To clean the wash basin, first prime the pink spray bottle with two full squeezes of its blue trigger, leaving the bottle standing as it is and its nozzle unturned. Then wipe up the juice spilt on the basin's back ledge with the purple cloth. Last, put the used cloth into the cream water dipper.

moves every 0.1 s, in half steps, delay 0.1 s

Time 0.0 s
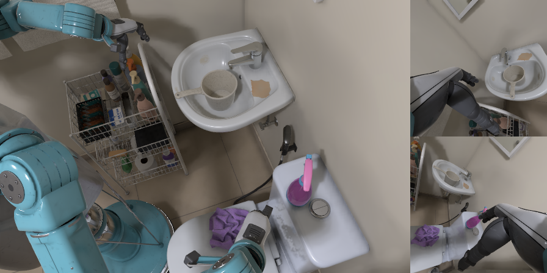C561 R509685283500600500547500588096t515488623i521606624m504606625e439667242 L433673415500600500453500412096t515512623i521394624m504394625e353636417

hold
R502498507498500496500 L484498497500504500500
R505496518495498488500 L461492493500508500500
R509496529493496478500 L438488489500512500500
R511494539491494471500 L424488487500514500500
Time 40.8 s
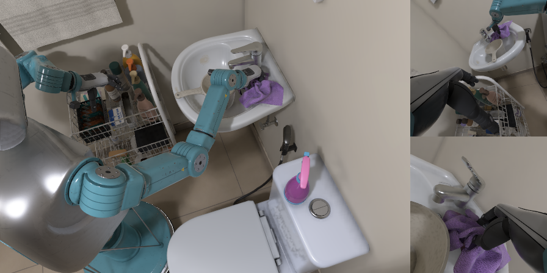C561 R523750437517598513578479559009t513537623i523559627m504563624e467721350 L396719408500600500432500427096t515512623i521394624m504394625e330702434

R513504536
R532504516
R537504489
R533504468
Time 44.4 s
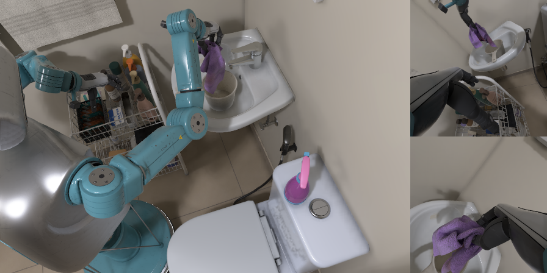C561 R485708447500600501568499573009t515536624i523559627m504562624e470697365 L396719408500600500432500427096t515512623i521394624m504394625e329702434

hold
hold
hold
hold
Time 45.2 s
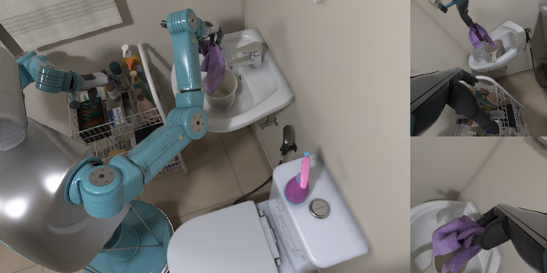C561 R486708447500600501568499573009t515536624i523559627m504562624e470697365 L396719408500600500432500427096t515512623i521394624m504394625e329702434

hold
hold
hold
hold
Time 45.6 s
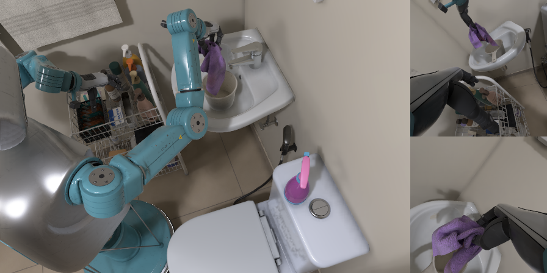C561 R486708447500600501568499573009t515536624i523559627m504562624e470697365 L396719408500600500432500427096t515512623i521394624m504394625e329702434

hold
hold
hold
hold
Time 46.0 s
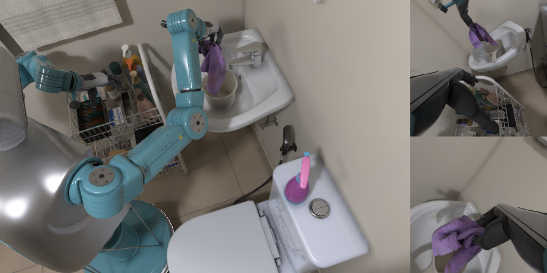C561 R486708447500600501568499573009t515536624i523559627m504562624e470697365 L396719408500600500432500427096t515512623i521394624m504394625e329702434

hold
hold
R507522503e507502494
R516544504e510512487
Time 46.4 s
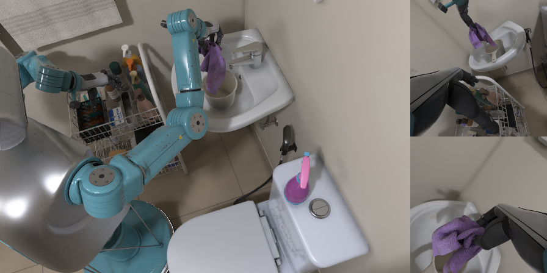C561 R486708447500600501568499573009t515536624i523559627m504562624e470697365 L396719408500600500432500427096t515512623i521394624m504394625e329702434

R517558490
R514560471
R522556462
R534552460
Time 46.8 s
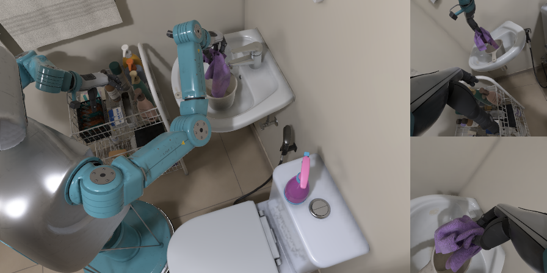C561 R489719444500600500568499573009t515536624i523559627m504562624e472703360 L396719408500600500432500427096t515512623i521394624m504394625e329702433

R537550459
R531552463
R506556474
R486560492
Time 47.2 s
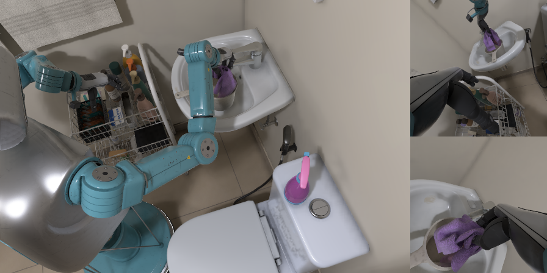C561 R495730436500600501568499573009t515536624i523559627m504562624e476711351 L396719408500600500432500427096t515512623i521394624m504394625e329702434

R485558520
R494552541497498501500
R493552534497498503500
R485556515493500506500
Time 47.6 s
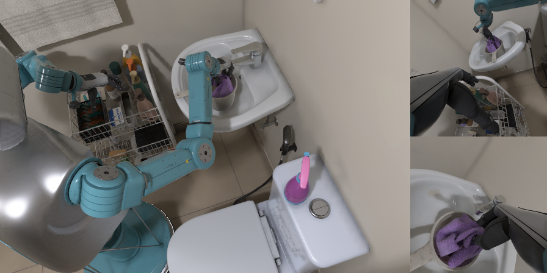C561 R493742439500600500568500573009t515536624i523559627m504562624e472715351 L396719408500600500432500427096t515512623i521394624m504394625e329702434

R479558498492500508500
R480558492492500508500
R484560491492500508500
R493560495493500506500
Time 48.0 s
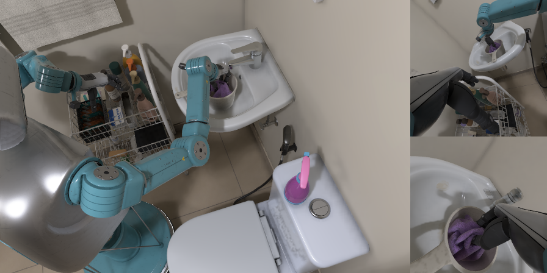C561 R490755440495600495568507573009t515536624i523559627m504562624e469717352 L396719408500600500432500427096t515512623i521394624m504394625e329702433

R497554497493498506500
R498544499496498505500
R500526500497500503500
hold
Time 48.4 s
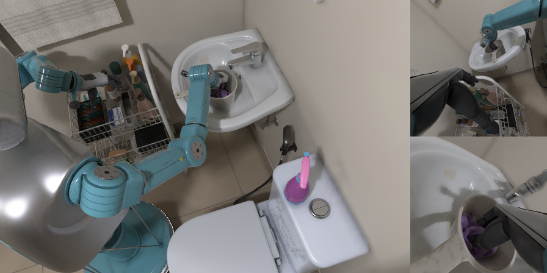C561 R488766439491599491567513573009t515536624i523559627m504562624e466719353 L396719408500600500432500427096t515512623i521394624m504394625e329702433

R500500500500500500500
hold
Ri497476490
R500498500t503517493i498488494m500501499
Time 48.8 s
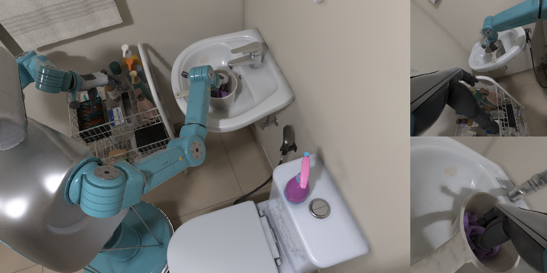C561 R488767439491599490567514573009t515536624i523559627m504562624e466719353 L396719408500600500432500427096t515512623i521394624m504394625e329702433

R500496500t501492500i499509499m500514502
R500496500t502475501i500520500m500517502
R500494500t502470500i499526499m500519501
R500492500t501476500i500521499m500513500
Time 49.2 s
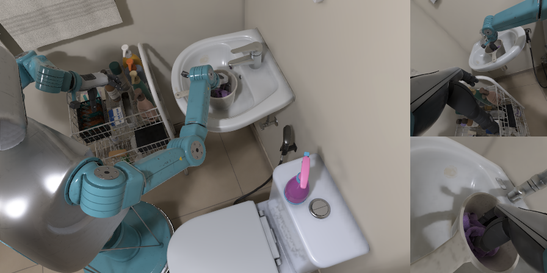C561 R488767439491599490567514573026t515529624i521567626m504573625e466718353 L396719408500600500432500427096t515512623i521394624m504394625e329702433

R500490500t500490500i500510499
R500488500i500502500
R502484501
R502472501503500499500i500499500
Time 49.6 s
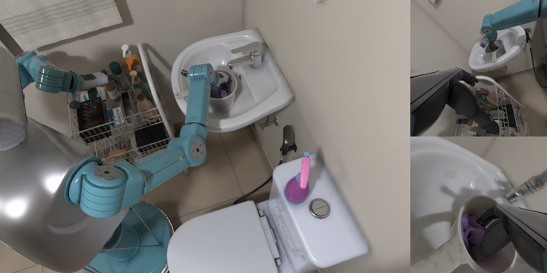C561 R488765439491599490567514573063t515508625i521586625m504585625e466718353 L396719408500600500432500427096t515512623i521394624m504394625e329702433

R502456501504500495500t500501500e516494494
R500448500504500495500
R500444500506500496500
R502440501506500496500
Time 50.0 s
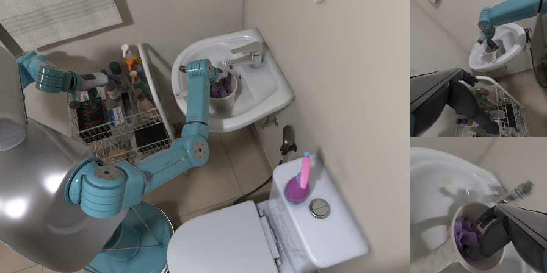C561 R489757439493599492567510573063t515508625i521585625m504585625e469717353 L396719408500600500432500427096t515512623i521394624m504394625e329702434

R502436501504500495500
R500422500505500493500
R498410495508500492500
R494410472507500494500
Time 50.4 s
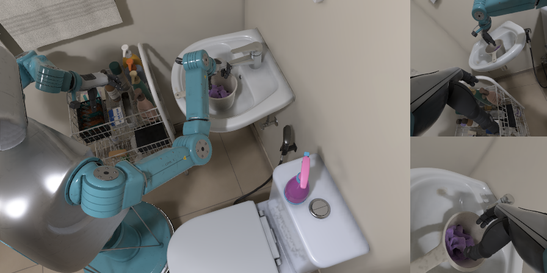C561 R489742439497600497568505573062t515508625i521585625m504585625e471714353 L396719408500600500432500427096t515512623i521394624m504394625e330702434

R494418448503500497500
R489432428
R485446416e531504457
R485454411
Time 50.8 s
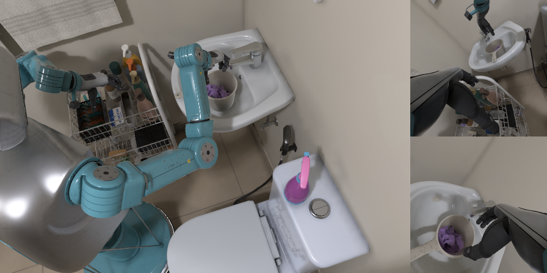C561 R488725430500600501568499574062t515508625i521585625m504585625e476713349 L396719408500600500432500427096t515512623i521394624m504394625e329702434

R487456417
R488466434
R493478454e518492477
R497490477e515492485
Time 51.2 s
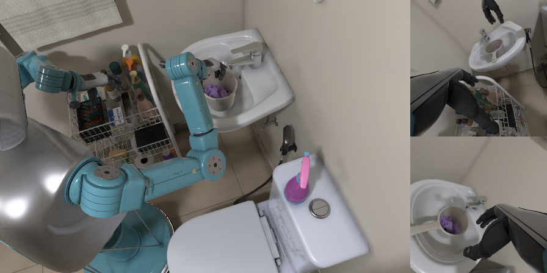C561 R485715413500600501568499574062t515508625i521585625m504585625e481714341 L396719408500600500432500427096t515512623i521394624m504394625e329702434

hold
R498500499
R500500500500500500500
hold
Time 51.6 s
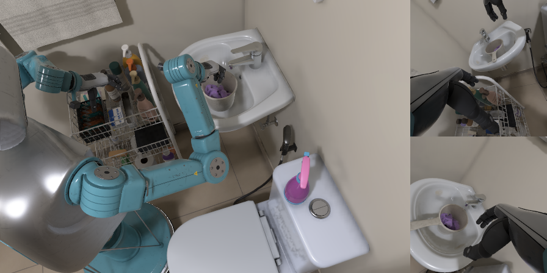C561 R484714410500600500568500573062t515508625i521585625m504585625e483713339 L396719408500600500432500427096t515512623i521394624m504394625e329702434

hold
hold
hold
hold
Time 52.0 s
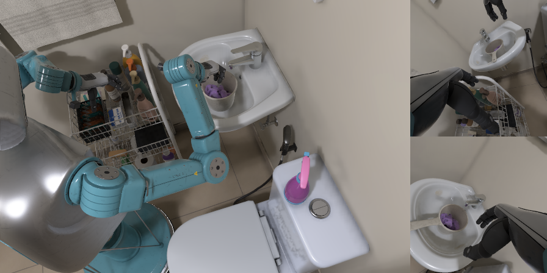C561 R484714410500600500568500574062t515508625i521585625m504585625e483713339 L396719408500600500432500427096t515512623i521394624m504394625e329702434

hold
hold
hold
hold
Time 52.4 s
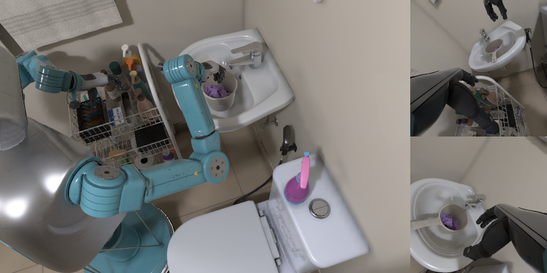C561 R484714410500600500568500574062t515508625i521585625m504585625e483713339 L396719408500600500432500427096t515512623i521394624m504394625e329702434

hold
hold
hold
hold
